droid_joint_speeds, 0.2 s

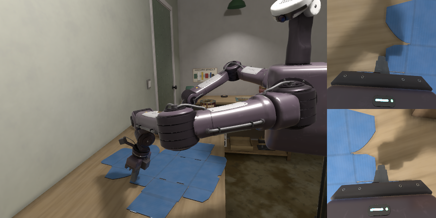R joints 103 35 -125 87 -51 -4 -38, 615 -211 39, 34 0 -94, 0 -100 0, 0. L joints 84 40 -95 83 -66 -17 -50, 616 208 41, 34 0 -94, -1 -100 0, 0. Torso joints 939. Base. Camera 117 844 519, 46 -86 -23, -89 -46 -5

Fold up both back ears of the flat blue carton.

[-0.20, -0.02, 0.08, -0.09, 0.05, -0.11, -0.06, 1.00, -0.12, -0.01, -0.05, -0.07, 0.16, -0.04, -0.08, 1.00, 0.001, 0.000, 0.000, 0.00]
